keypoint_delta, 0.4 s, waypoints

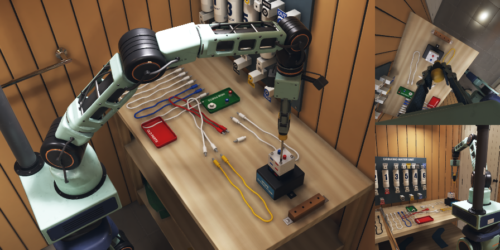R 190 871 870, 0 100 1, -28 0 -96, 28. Base. Camera 2037, -6 70 71, 100 9 0

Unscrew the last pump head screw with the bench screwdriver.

R501499502504499461495499537 B500500500
